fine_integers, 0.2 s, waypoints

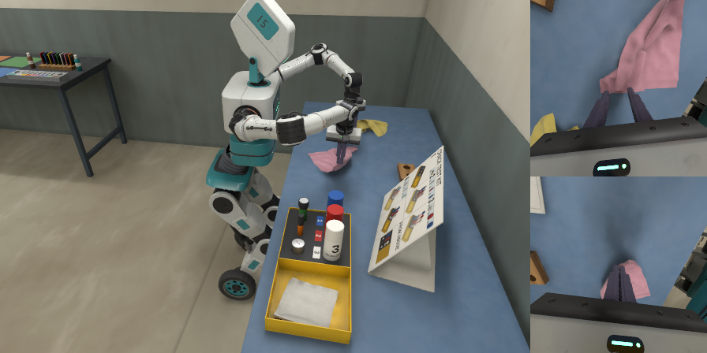R 430 -151 92, 1 24 -97, -99 11 2, 2. L 467 94 84, 0 -7 -100, -88 -48 3, 42. Base. Camera 331 -1447 888, -14 81 -57, 99 16 -1
43038,-15130,9231,-19744,22091,2649,176,46664,9378,8422,26494,-15743,508,4241,0,0,0

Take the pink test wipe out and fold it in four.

43013,-15120,9307,-19649,22258,2626,343,45161,9003,9465,26458,-15751,583,4241,-1,0,9
